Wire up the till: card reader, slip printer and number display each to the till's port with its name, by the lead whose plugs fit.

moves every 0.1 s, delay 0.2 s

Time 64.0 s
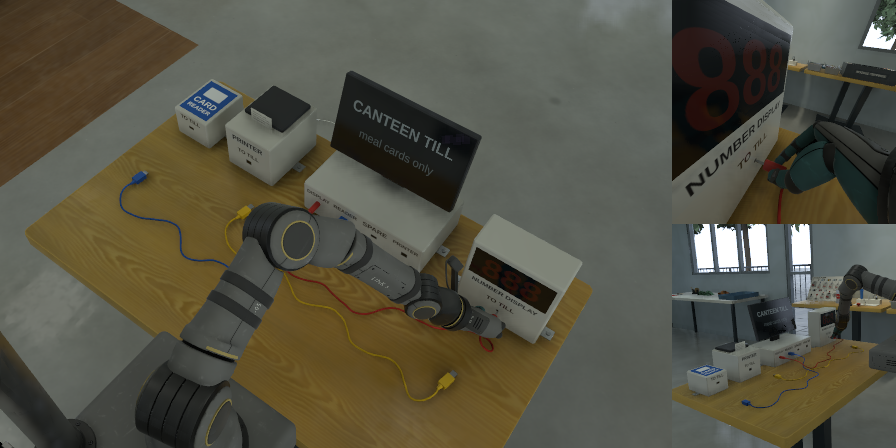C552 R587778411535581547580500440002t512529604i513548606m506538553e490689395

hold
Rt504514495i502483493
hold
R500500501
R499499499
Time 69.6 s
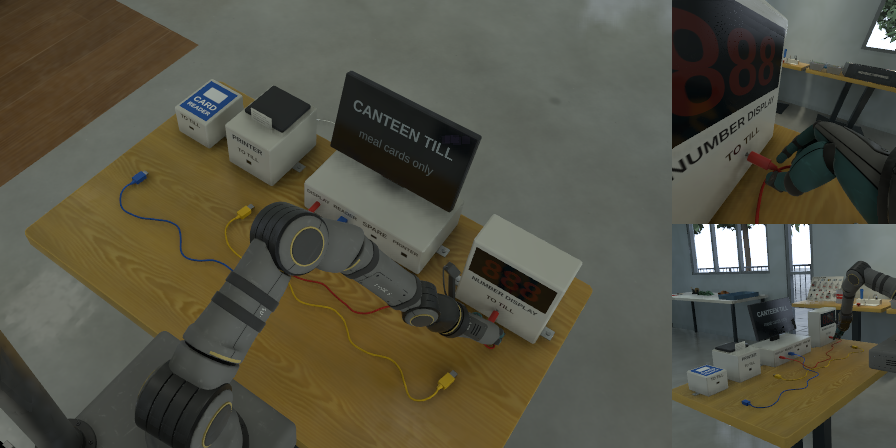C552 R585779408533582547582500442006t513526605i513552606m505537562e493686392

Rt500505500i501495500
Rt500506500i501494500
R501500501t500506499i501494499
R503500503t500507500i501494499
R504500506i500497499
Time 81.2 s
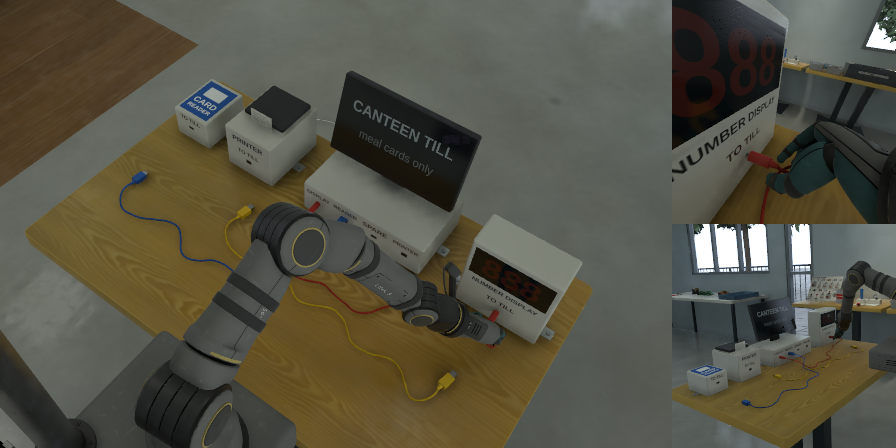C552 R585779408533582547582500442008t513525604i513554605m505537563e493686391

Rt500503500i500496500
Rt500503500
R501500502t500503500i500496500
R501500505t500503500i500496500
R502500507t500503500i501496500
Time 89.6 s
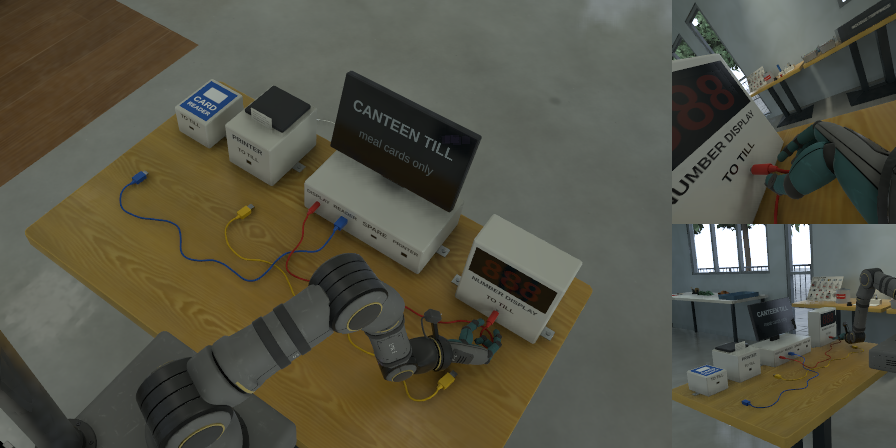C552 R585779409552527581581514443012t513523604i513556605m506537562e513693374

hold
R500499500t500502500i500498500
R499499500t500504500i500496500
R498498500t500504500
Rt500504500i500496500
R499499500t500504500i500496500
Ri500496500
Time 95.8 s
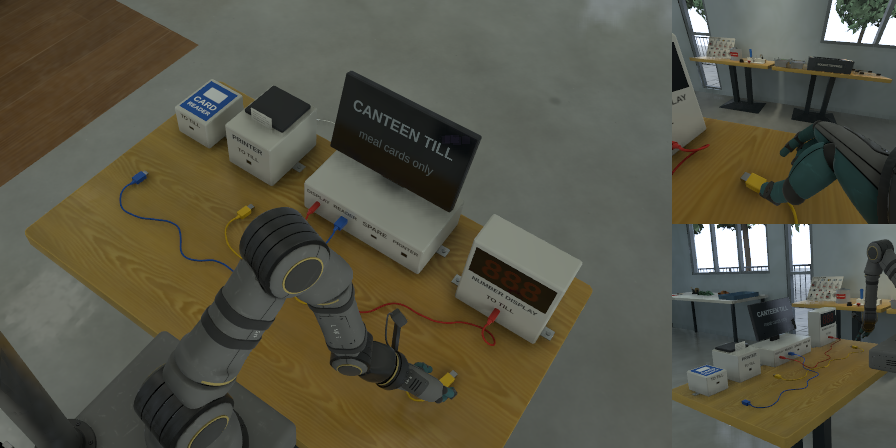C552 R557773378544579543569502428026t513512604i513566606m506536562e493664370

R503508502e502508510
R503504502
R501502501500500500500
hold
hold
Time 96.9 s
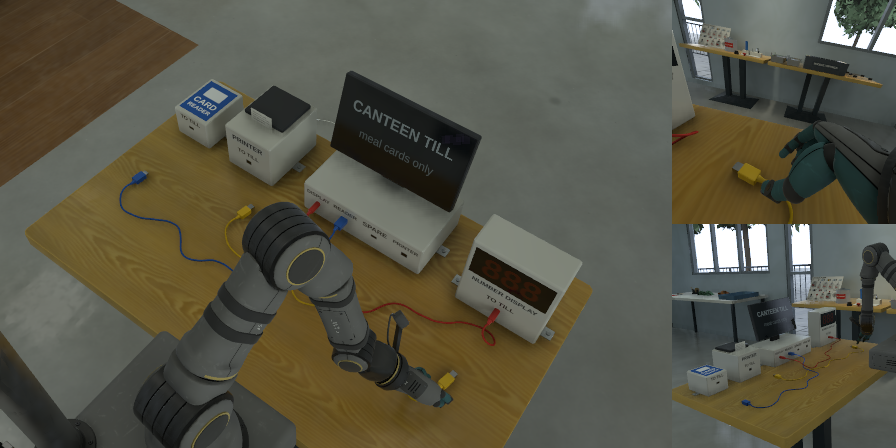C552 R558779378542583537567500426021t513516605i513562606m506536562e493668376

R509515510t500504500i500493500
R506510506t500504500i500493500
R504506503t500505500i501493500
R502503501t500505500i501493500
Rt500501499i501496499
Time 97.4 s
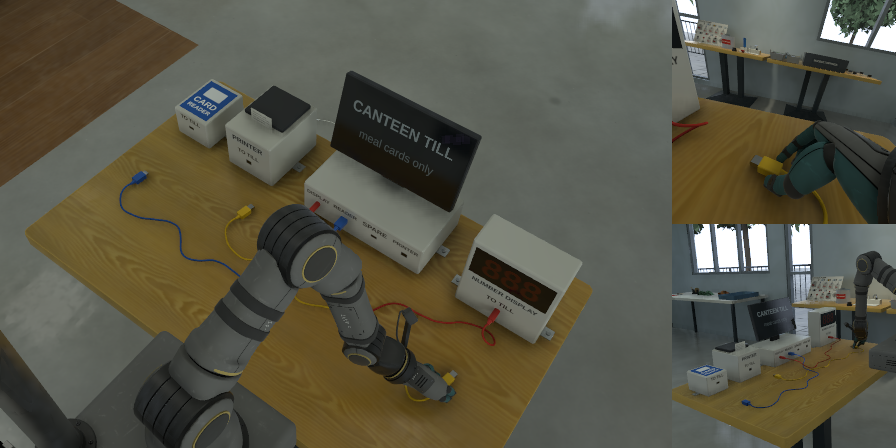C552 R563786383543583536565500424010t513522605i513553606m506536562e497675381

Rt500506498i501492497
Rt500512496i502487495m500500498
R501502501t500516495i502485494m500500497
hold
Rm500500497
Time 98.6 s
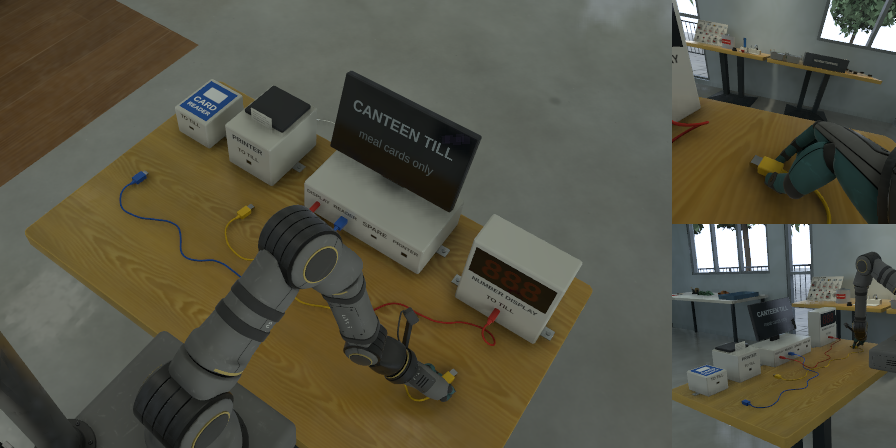C552 R563786384543583536565500424007t513523604i513549605m506537556e497676381

R483467529501495500500t500507499i501494498
R475483544501494500500i501493498
R469497555501493499500
R468504558501493499500m500500501
R467506558501493499500
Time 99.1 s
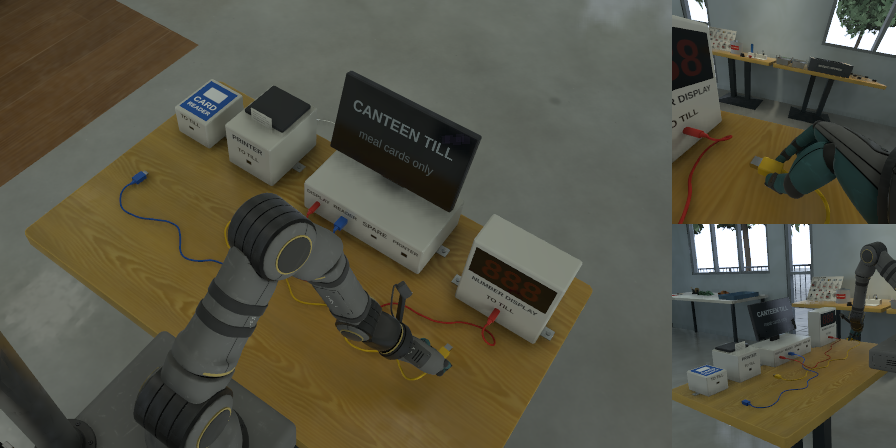C552 R558773392541582539569500427008t513523605i513549605m506538553e488666378

R467506558501493500500
R467505558501493500500
R469505558501493500500
R478505554501494499500
R489505548501495499500
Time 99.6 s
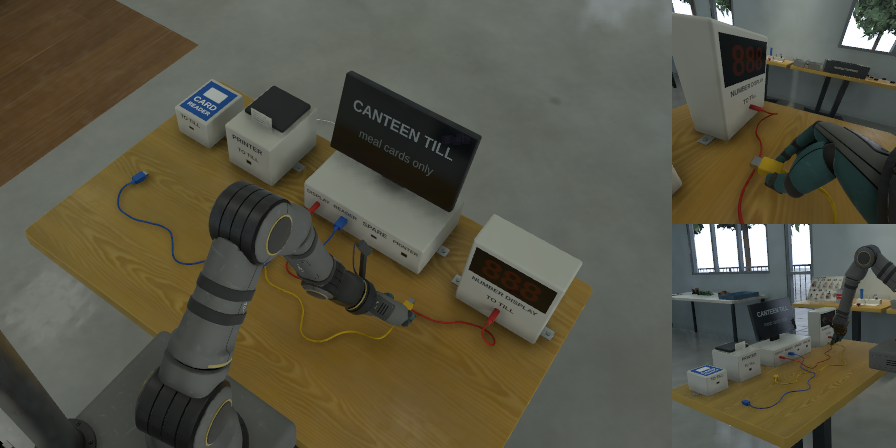C552 R544775417538581544576500435008t513523605i513550606m506538554e481669386

R501504537
R507503526
R508502515
R506501508t502508498
R503500504
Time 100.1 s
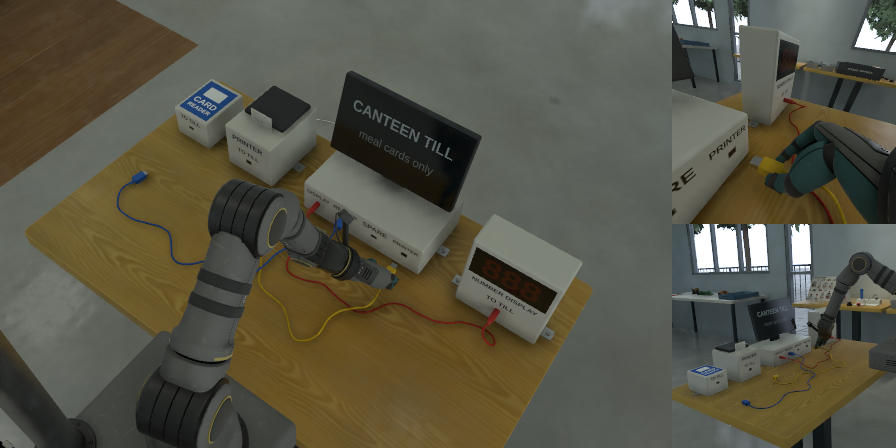C552 R539777437536581547580500440008t513523605i513550606m506538554e480675392

hold
hold
hold
R503499502500501501500
R506499505499502501500
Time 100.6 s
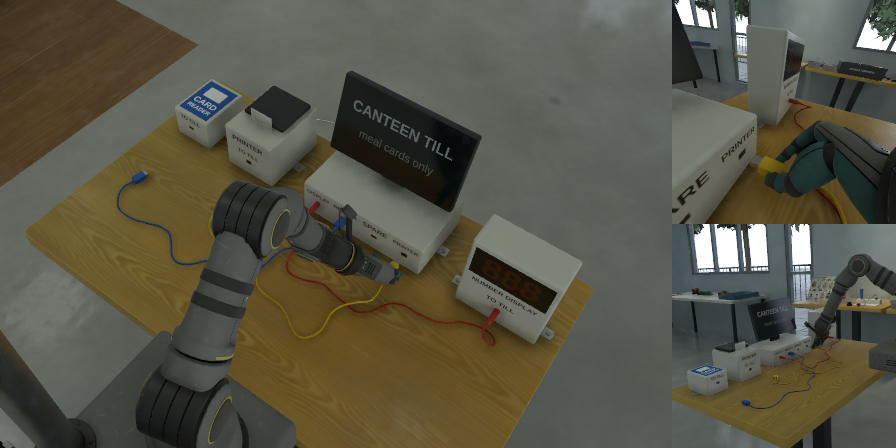C552 R540778439536581547580500440008t513524605i513550606m506538554e481676392

R508499507
R507499507499502500500
R506499506
R505499505500501500500
R504500504500501500500
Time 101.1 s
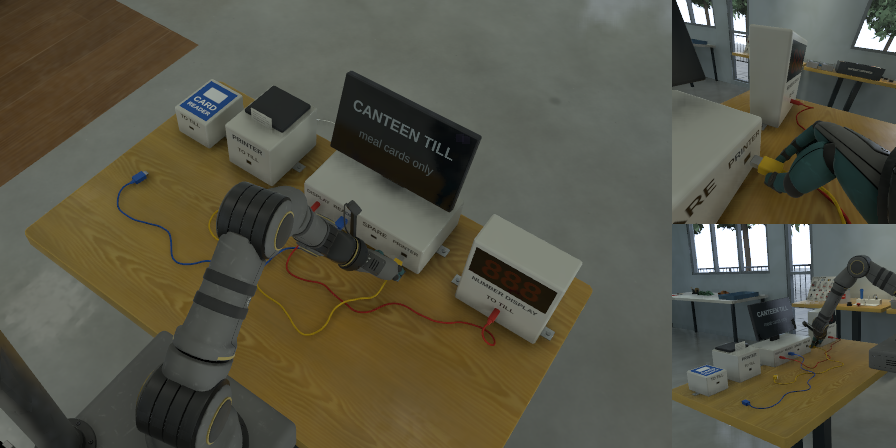C552 R542777441536581546579500438008t514524605i513550606m506538554e482678393

R502500503500502500500
R502500502
R502499502
hold
Rt502509498i502490497
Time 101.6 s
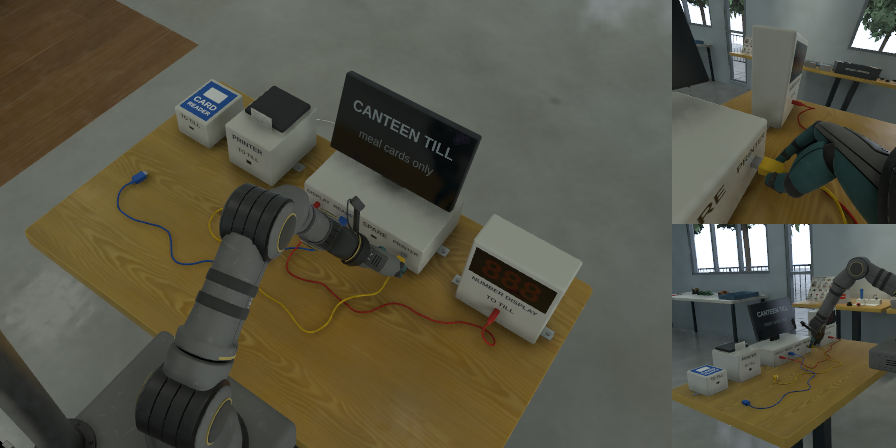C552 R543777443537582545577500436008t513524605i513550606m506538554e483679393

R501500501t503511497i502489496m500500499
Rt503512497i502487496
Rt503514496i502486495
R501500501501501500500t503519494i503482493
R501500502502503499500t505529487i506472485
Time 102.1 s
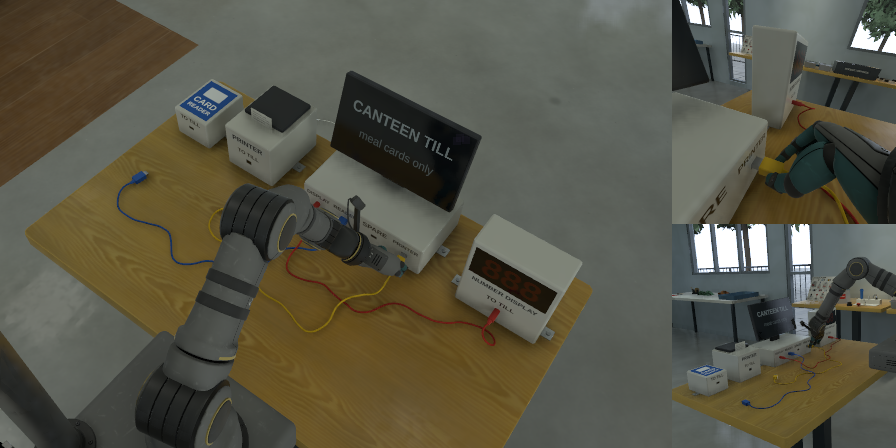C552 R543777443537582544577500436007t513524604i513549606m506538553e483680393

R502501504503505498500t505533484i507468481
R502501505503505498500t506533484i507467480
R503501507502505499500
R504500508501504499500
R505500507500504500500
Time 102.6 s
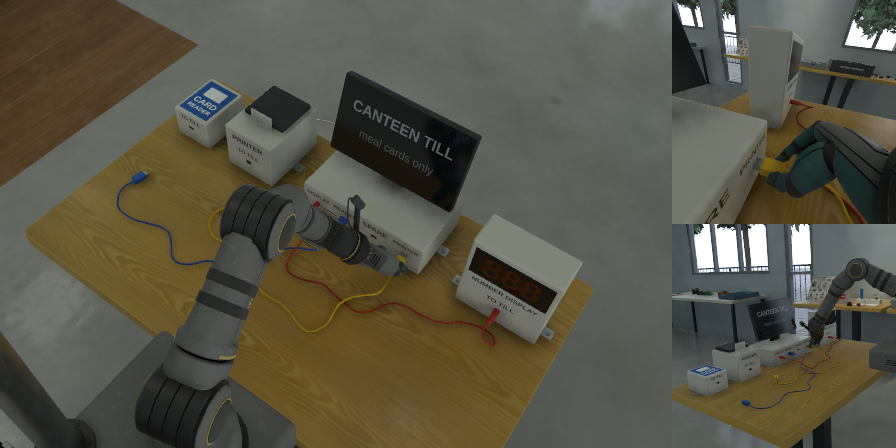C552 R544777443540580545574500433005t511526604i513549606m506538553e483681394

R504500508500504500500
R504500508500505500500
hold
Rt511531485
R503501506501500500500
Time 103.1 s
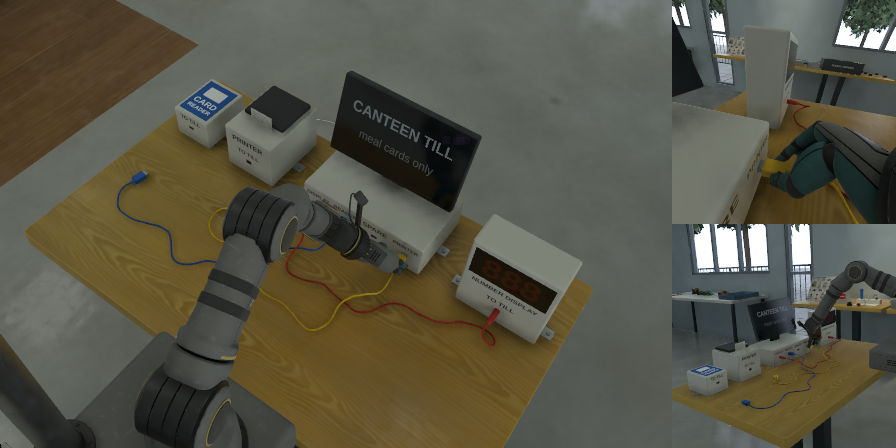C552 R544777445544580542569500428004t509527603i513550606m506538553e483683395

hold
hold
R504500501499492501500t510524490i505473487
R504500496498484502500t504508498i502490497
R503500495497482502500t500499500i500501500
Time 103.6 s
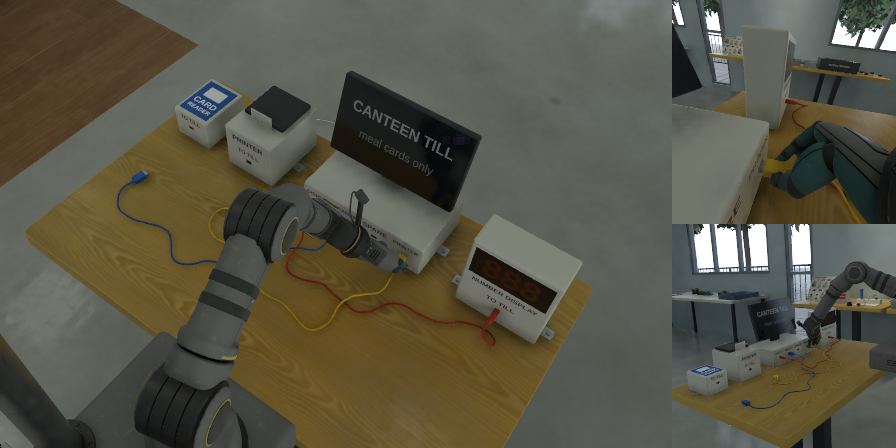C552 R544777445544580541568500427004t508527603i513550606m506538553e483684396

R501501495498486502500t499499500
R496503492498492501500t499499500i500502500
R493503489t499499499i500502499
R492503489t500496499i499506499m500500501
R493502492t502496500m500499504
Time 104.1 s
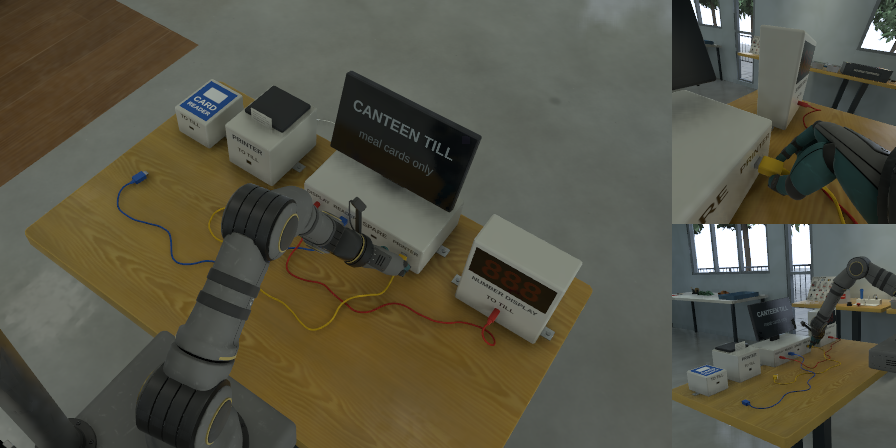C552 R544778443534582546581500441009t509524604i513553606m506538553e483679393

Rt503498501i499503500m500500505
Rt503501501m500500505
Ri500499500m499500505
hold
Rt501500501m500499503
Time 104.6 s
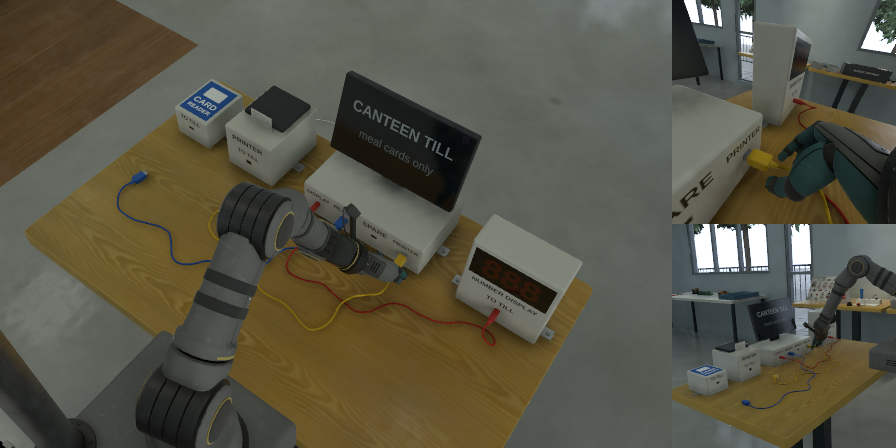C552 R542779440533582546581500442014t511521604i512558605m506537558e482678393

Rt501502501i500497500m500500502
R501499499t501504500i500495500
Rt501506500i501495500
Rt501506500i501494500
R501499500t500505500i501494500
R501499500t500505500i500494500
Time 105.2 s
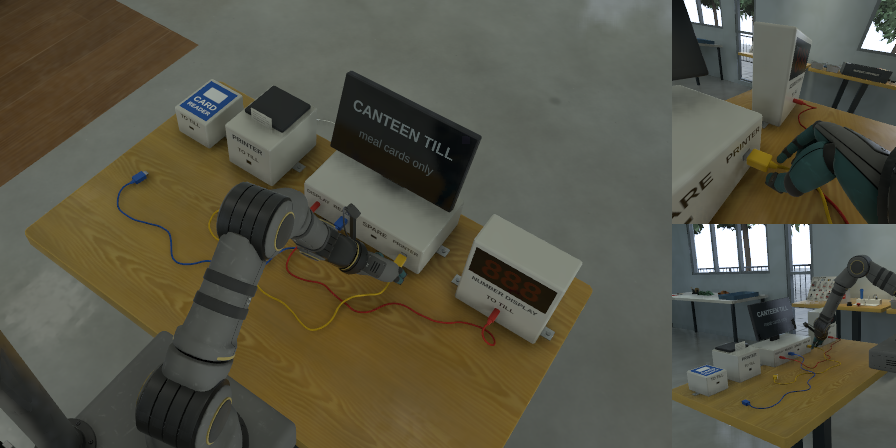C552 R542778440533582546581500442007t513525605i513553606m505537562e482678392

Rt500505500i501494500
Rt500505500i501494500
R500499501t500500499i501493499
R500499503t501506498i501493498
R500499505t501513496i502488496m500500498
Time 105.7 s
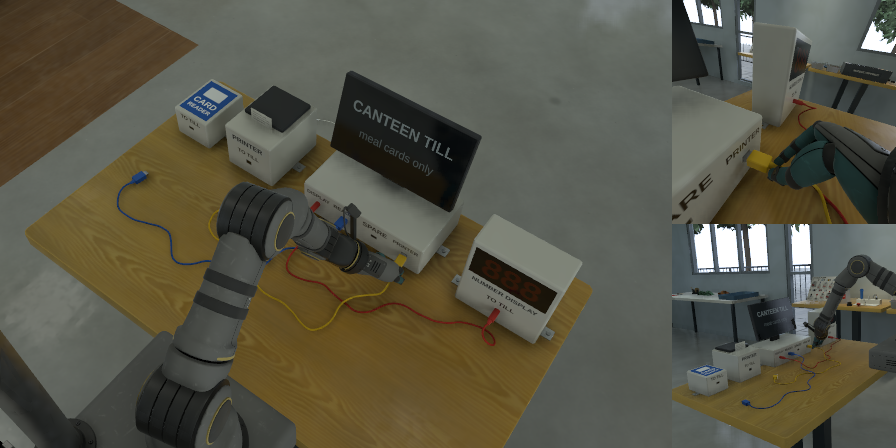C552 R542778440533582546581500442000t513531605i514547606m505537562e482677392

R501499506t502519494i503484493m500500497
R503499507
R504499509i503483493m500500497
R505499510501499500500
R505499511m500500497
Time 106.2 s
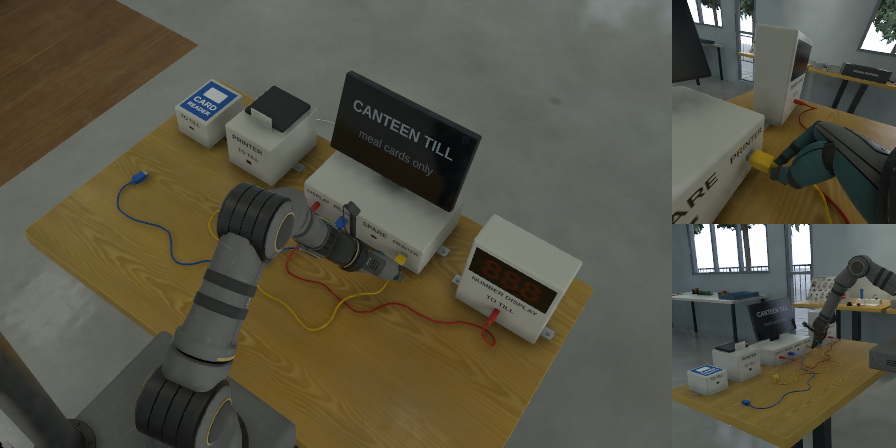C552 R542778441533582546581500442000t511533605i513546606m505537560e482678393

R505499512
R505499512
Rm500500498
hold
hold
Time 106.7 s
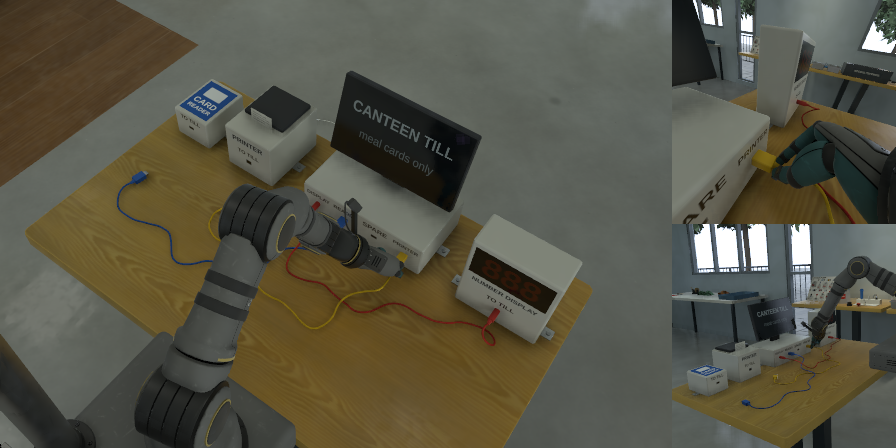C552 R542778443533582546581500442000t509534604i513548607m505537556e483679393

R505500510m500500498
R505500512
hold
R505500511
R504501506
R503501500
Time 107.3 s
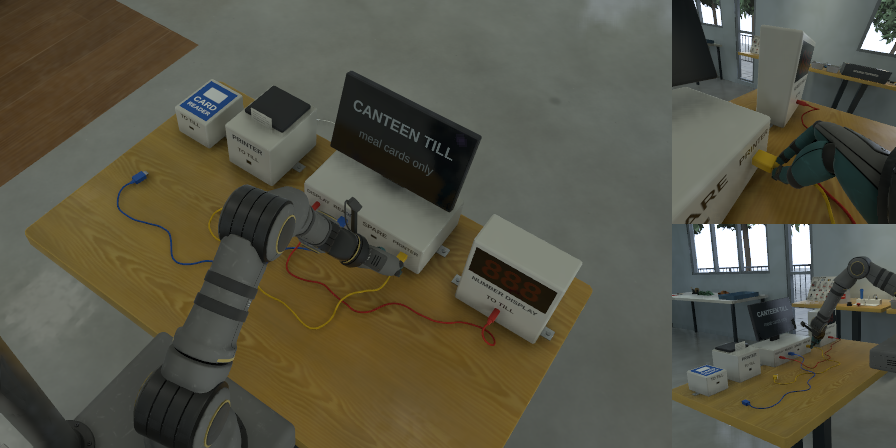C552 R542778443533583546581500441000t509534604i513548607m505537554e483679393

R502502497
R501502496
R501501496
R501501497
hold
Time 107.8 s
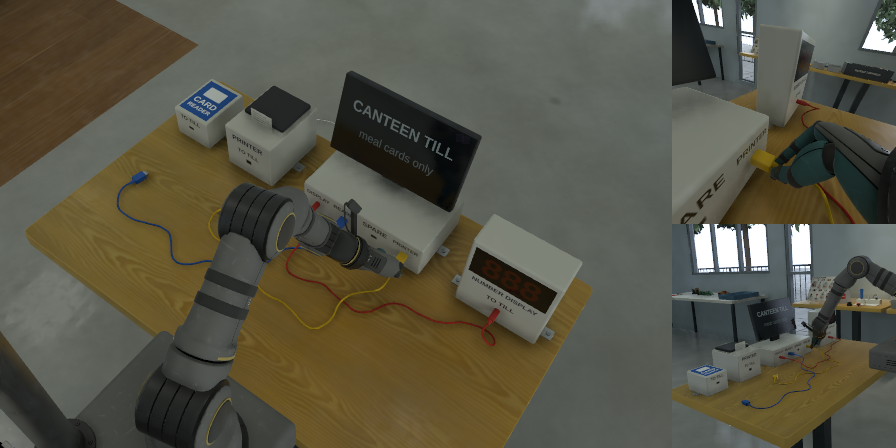C552 R542778442533582547582500442000t511533605i514547606m505537553e482678393

Rt502513495i502485494m500501499
Rt502515495i502484494
Rt502516494i503483493
hold
hold
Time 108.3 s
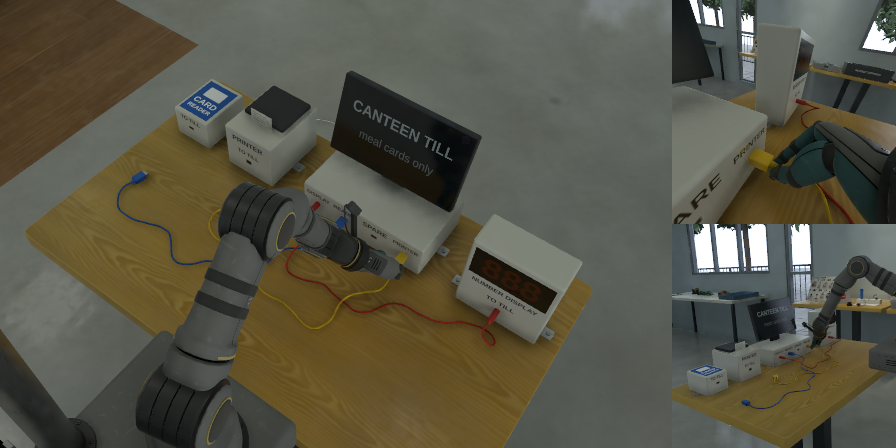C552 R542779441533582546581500442000t512534605i517544606m505538553e482678393

hold
R501499500t504513495
R502500499t504506497i500493497m500500502
Rt504493500i499507500m500500505
Rt504483501i498518501m500498507
Rt504482501i498520500m500499507
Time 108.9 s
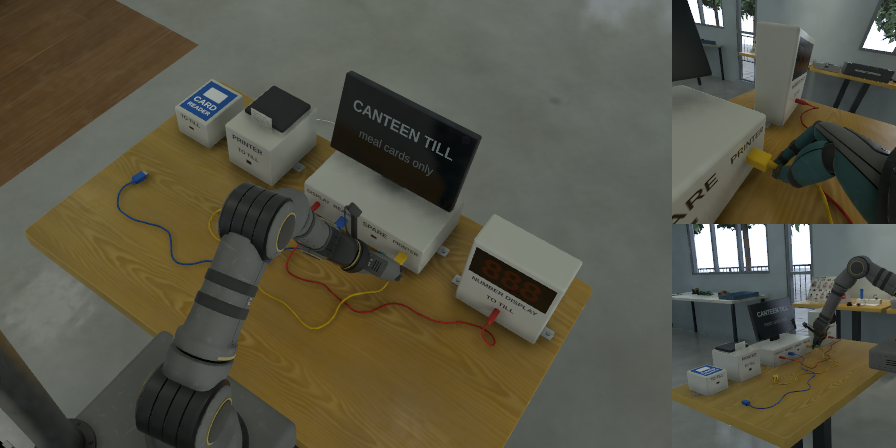C552 R542779441533582547582500442000t509535604i515542605m505538553e482678393

Rt503484500m500499506
Rt500493500i499506500m500500502
Rt500498500m500500502
Rt499501500
R500498499t500499500i500501500
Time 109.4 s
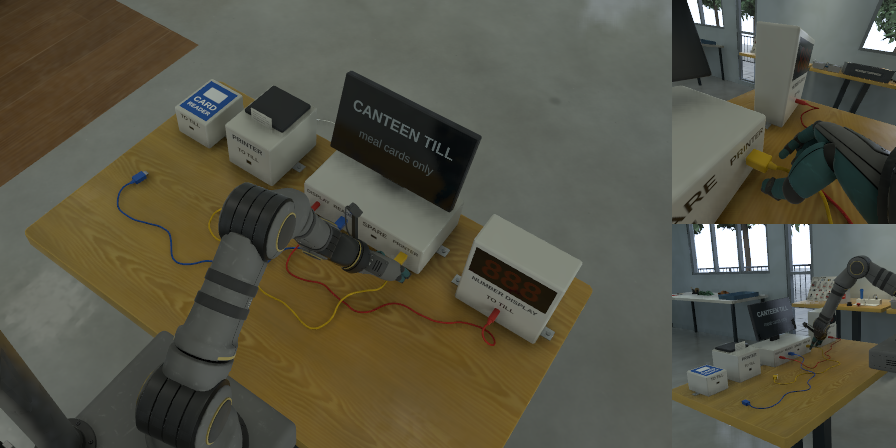C552 R543779441533582547582500442021t513516604i513562606m505536562e483678393

R498492497t500496500i500504500
R495484493t500496500
R489473485
R483465476
R477462468
R474464463
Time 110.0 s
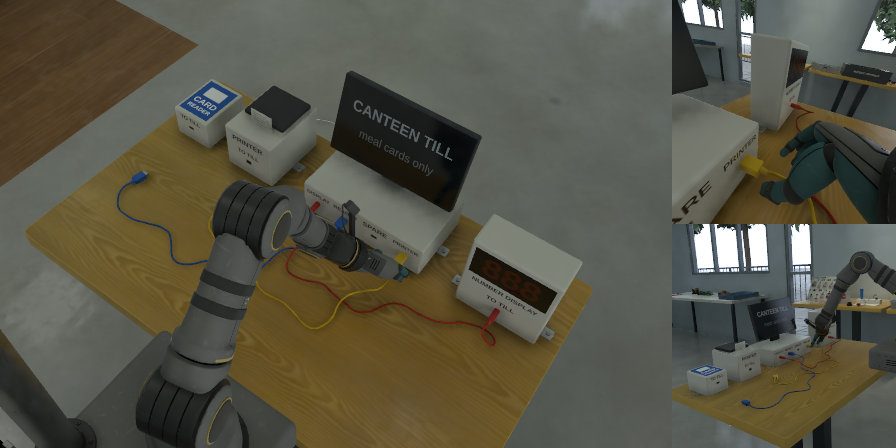C552 R540773438533582547582500442026t513513604i513565606m505536563e481674390

R475469464
R479475469
R485482477
R490488485
R495493492
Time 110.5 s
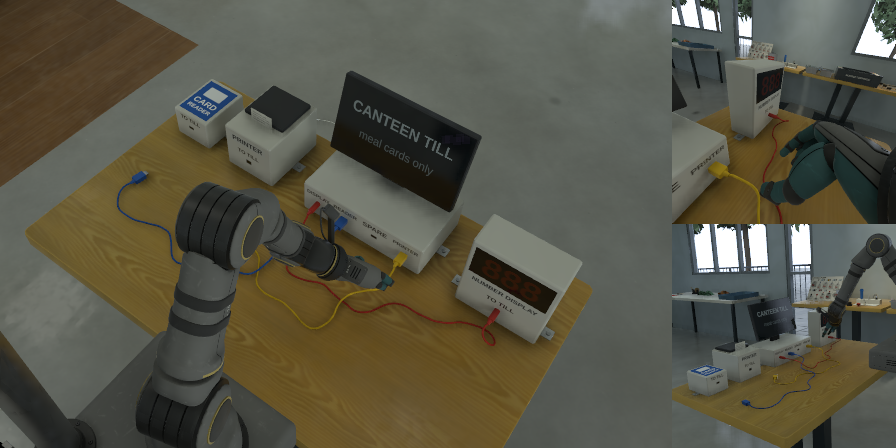C552 R530759424533582547582500443026t513513604i513566606m505536563e474659376

hold
hold
hold
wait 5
B500502500
B499508500
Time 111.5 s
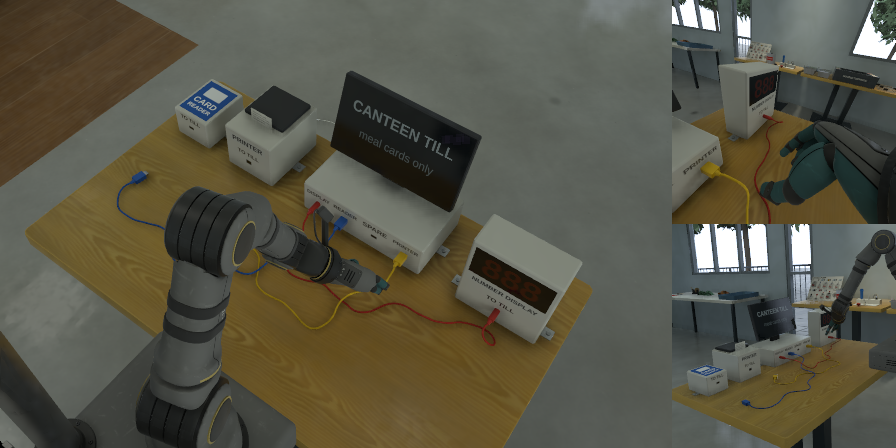C552 R528756421533582547582500442026t513513604i513566606m505536563e472655371

B499516500
B498525500
B498533500
B497541500
B497548500
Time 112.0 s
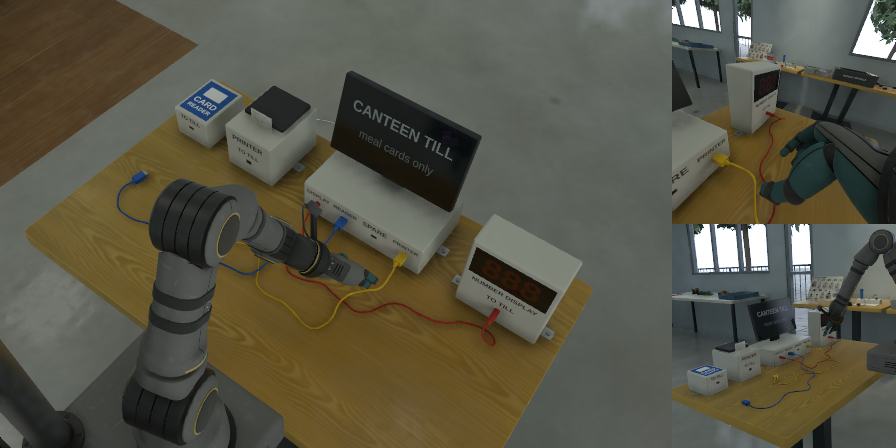C552 R522757425533582547582500442026t513513604i513566606m505536563e466655375

B496555501
B496560501
B496564500
B495568500
B495571501
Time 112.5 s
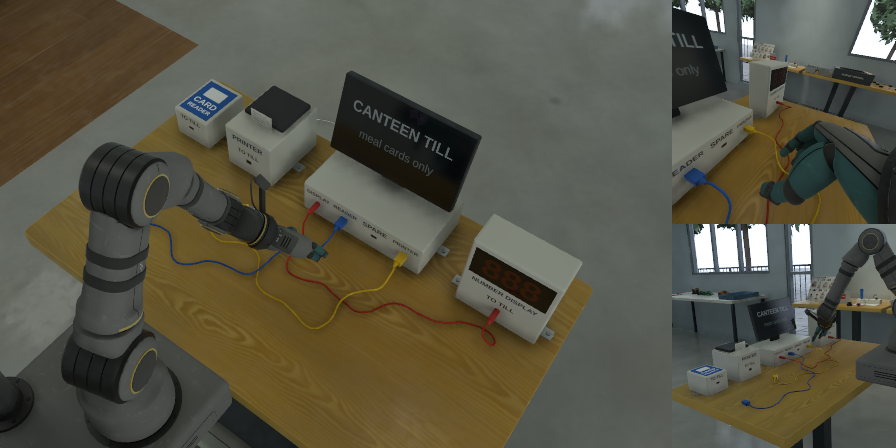C552 R497756440533582547582500442026t513513604i513566606m505536563e444655388

B495572501
B495572500
B495571500
B495569500
B496566501
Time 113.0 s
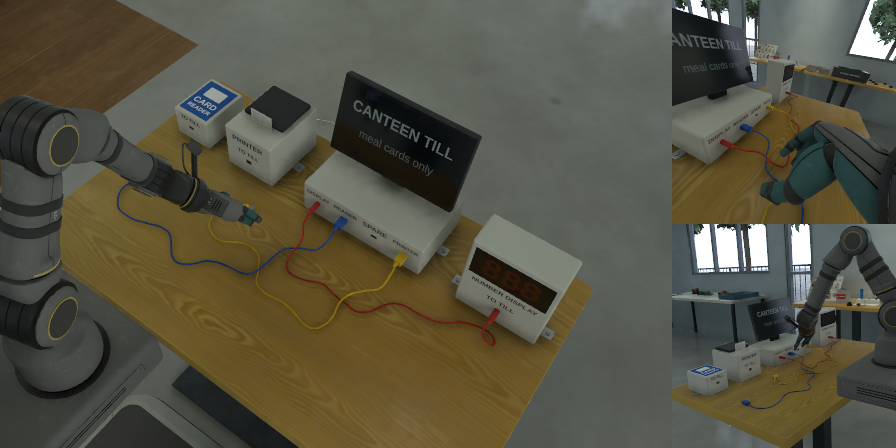C552 R465756459533582547582500443026t513513604i513566606m505536563e412656408

B496563501
B496558500
B496552500
B497545500
B497537500
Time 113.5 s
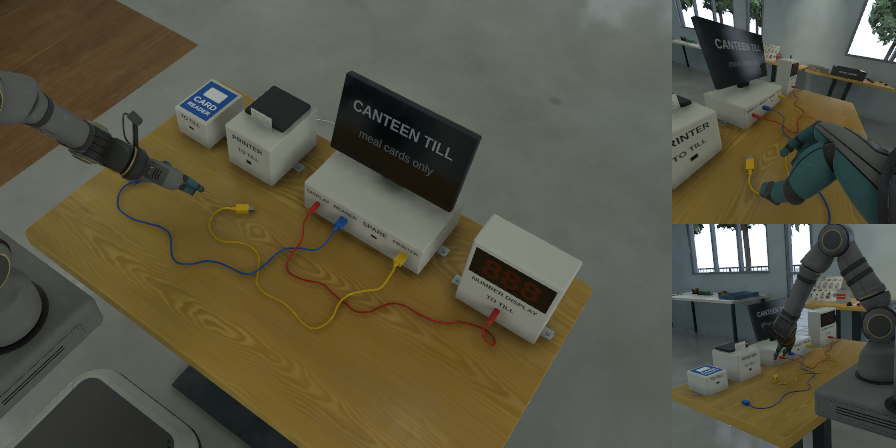C552 R436756477533582547582500443026t513513604i513566606m505536563e382656426

B498529500
B499521501
B499513500
hold
hold
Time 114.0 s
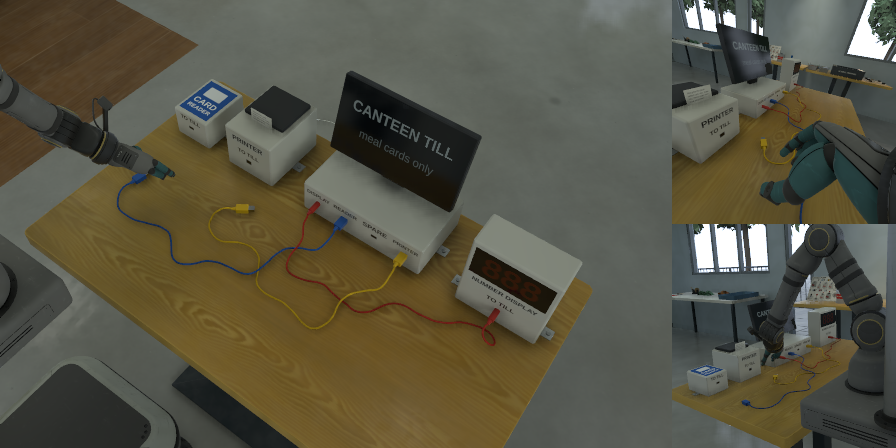C552 R422756486533582547582500443026t513513604i513566606m505536563e366655435

hold
hold
hold
hold
R503501500500504500500
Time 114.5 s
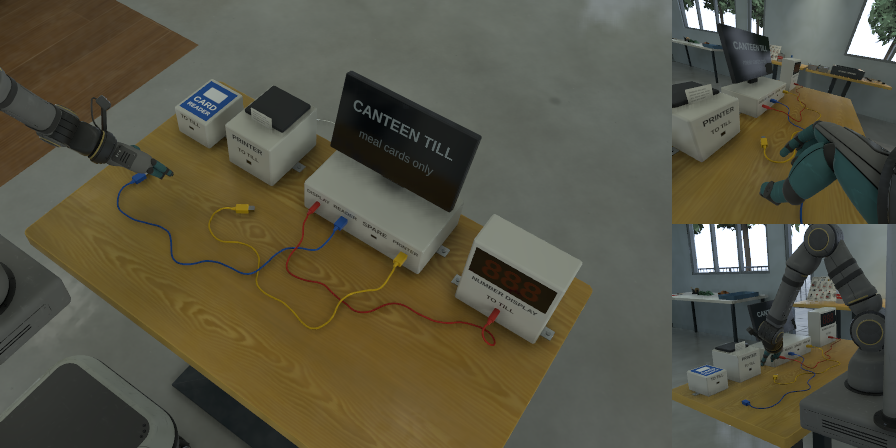C552 R422756485533582547582500443026t513513604i513566606m505536563e365655436

R506503500500509500500
R513507500500516501500
R522512499499522501500
R531516499499527501500
R536519499499530501500
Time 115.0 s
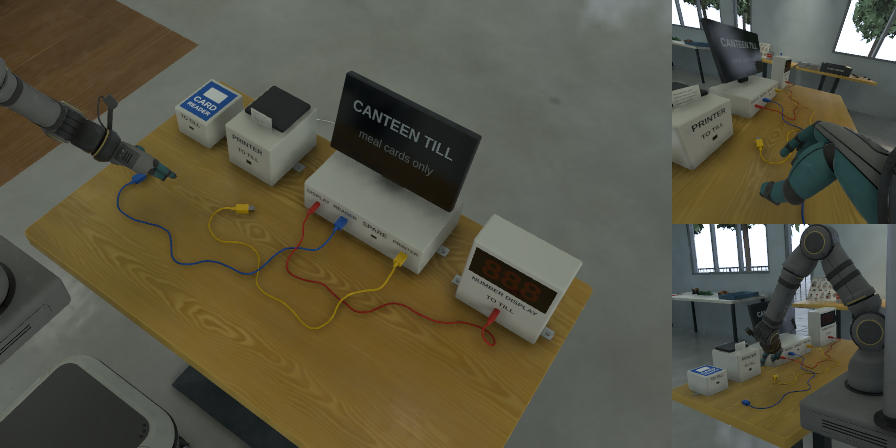C552 R424758485538582543574500433026t513513604i513566606m505536563e366657438

R538520499499531501500
R538520498500531501500
R538520498500531501500
R537520499500530501500
R535520499500527501500
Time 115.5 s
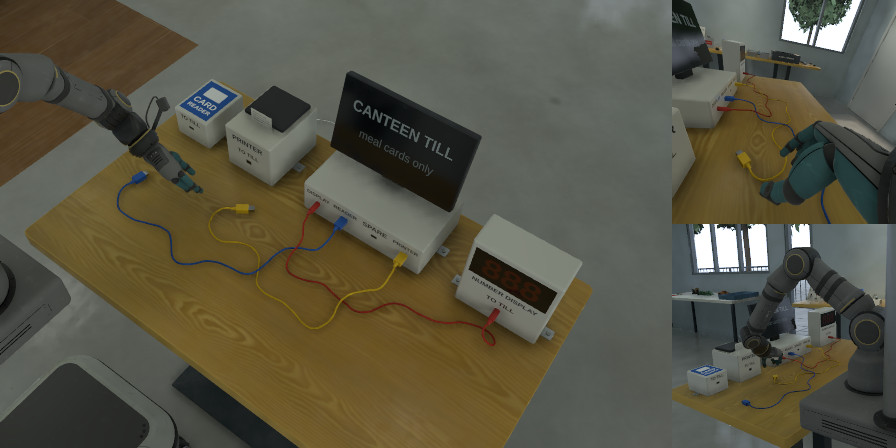C552 R440766484551583521538500407026t513513604i513566606m505536563e376670450

R531520499500522501500
R524518499500515500500
R517515499500508500500
R510510500
R506506500
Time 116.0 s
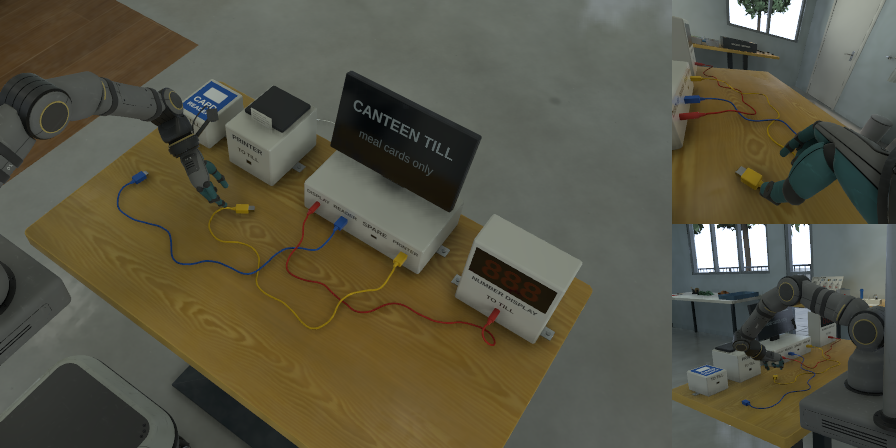C552 R453775483554584502504500400026t513513604i513566606m505536563e388689457

R503503500
hold
hold
R500500500500501500500
hold
hold
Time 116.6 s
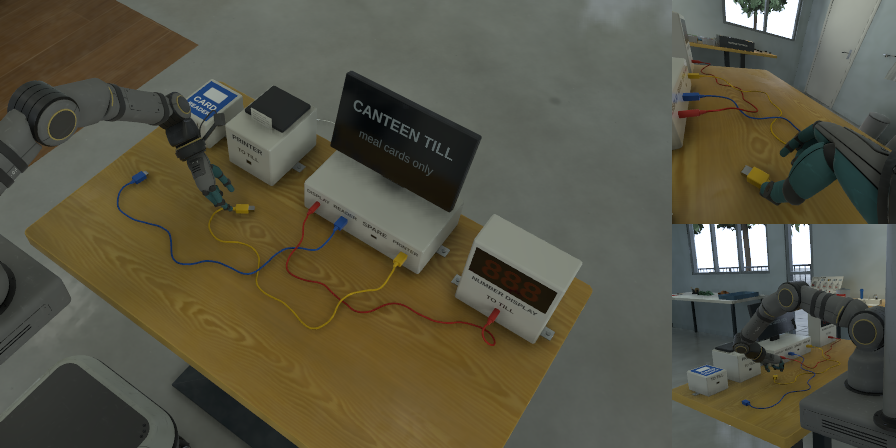C552 R455777483554584501503500400026t513513604i513566606m505536563e390694457

hold
R505508500500501500500t500504500i500496500
R509516501500502500500t500506500i500494500
R512523501i500494500
R511523501500502500500t500505500i500493500
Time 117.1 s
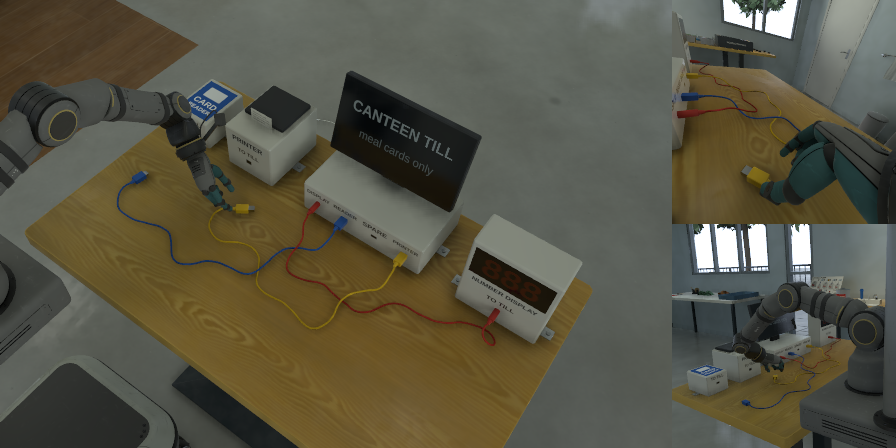C552 R456778483554584501502500400025t513513604i513565606m505536563e390695458

R508518500t500504500i500493500
R505511500t500504500i500493500
R503505500t500504500i501493500
Rt500504500i501493500
Rt500504500i501492499
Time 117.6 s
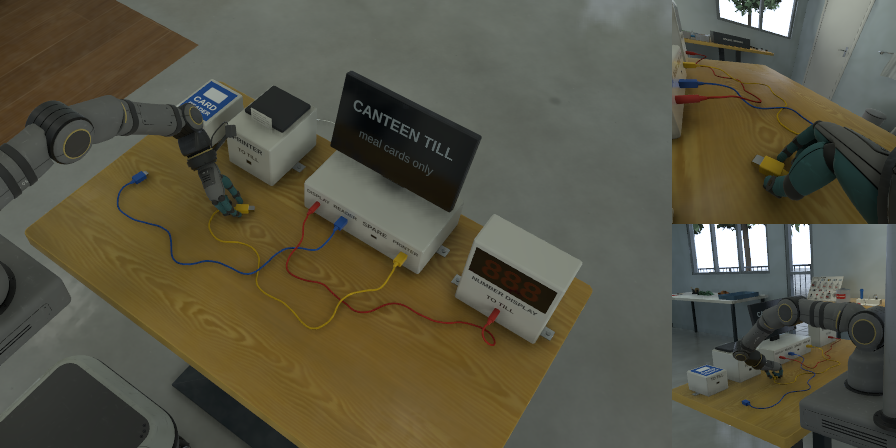C552 R460786484554584499499499400013t513521604i513555606m505536563e393706458

Rt499505500i500492499
Rt500504499i501494498m500500499
Rt500510497i501489496m500500498
Rt501515495i503485493m500500497
R500502499t501516495i503485494
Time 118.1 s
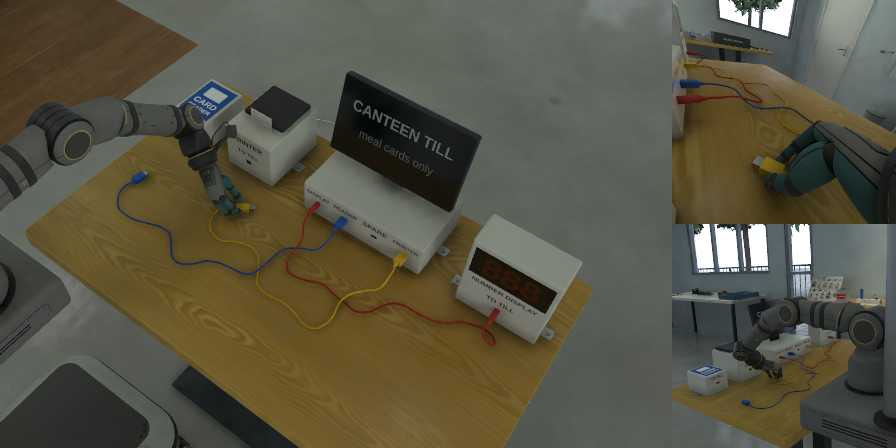C552 R460786484554584499499500400008t513523605i513549606m505536563e393706458

R500502499500500500500i503485494m500500497
Rm500500497
hold
R501500499m500500497
R501493498500498500500
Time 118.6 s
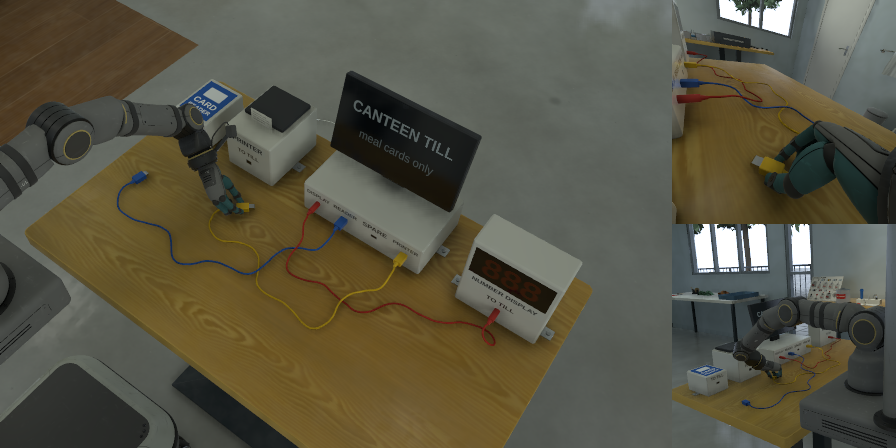C552 R460786484555584500499500400007t514523604i515548606m505536558e393706458

R500485499500496500500
R499476502500488500500t501514496i500487495m500500498
R496473506500480500500t501509498i499491497m500500498
R495479509500473499500t502508499i500493498m500501498
R494488512500470499500t502509498i502491497e482463497
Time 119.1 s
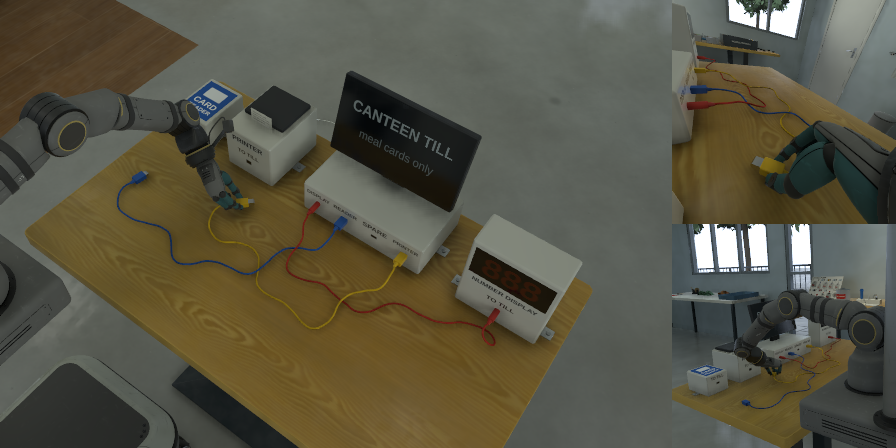C552 R460781485554584504507500400007t513523604i514549606m505536555e392700458

R493495514500468500500t501508498i501492497
R493498514500468500500
R493499514500468500500i501492498
R494500514500469500500
R496501514500472500500
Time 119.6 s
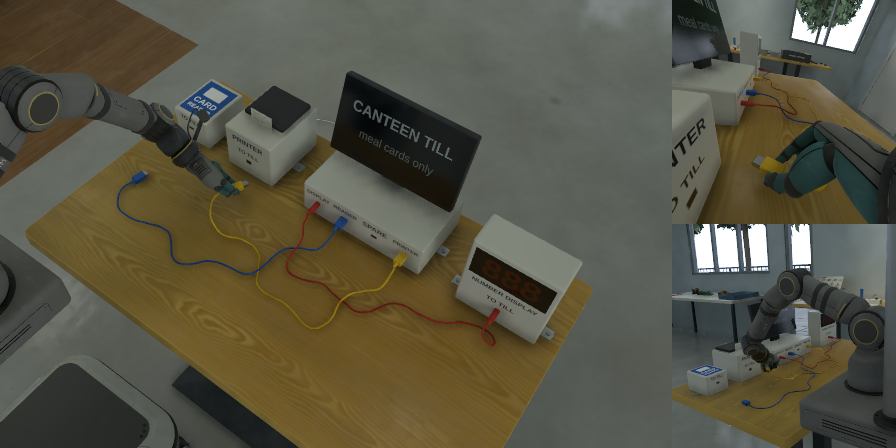C552 R457777491548583528551500414008t514523604i513549606m505537553e386685456

R499501514501476500500
R502501514501482500500
R505501514500488500500
R505500511
R505500508
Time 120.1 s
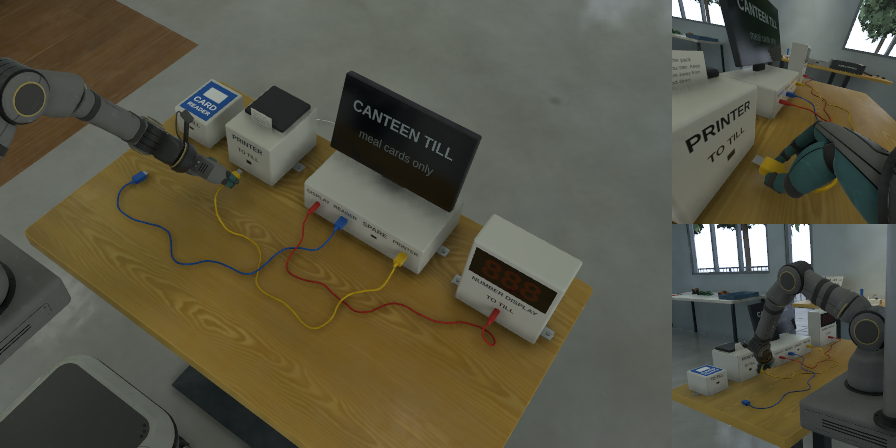C552 R455777498535583544578500438008t514523604i513549606m505537553e382680455

hold
R502499501501500500500
hold
hold
hold
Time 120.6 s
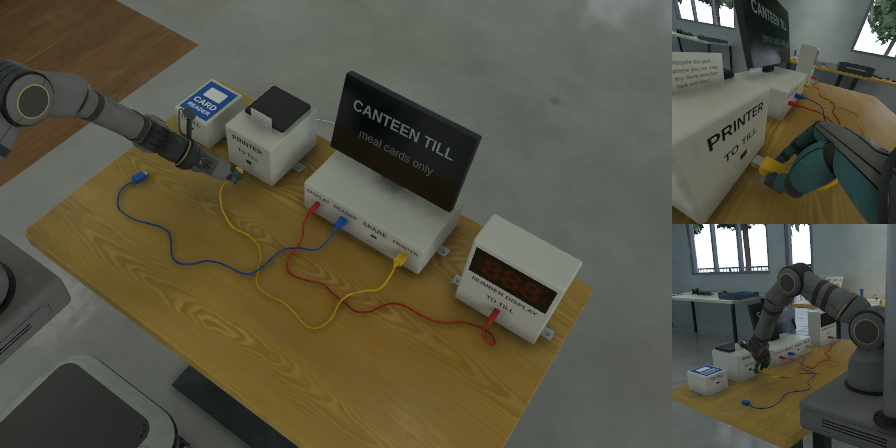C552 R457777500533583545580500441008t514523604i513549606m505537553e383681456

R503500502498500499500
R505500505496500498500
R507500507496500498500
R506500507497500499500
R506499506498500499500
R504499505
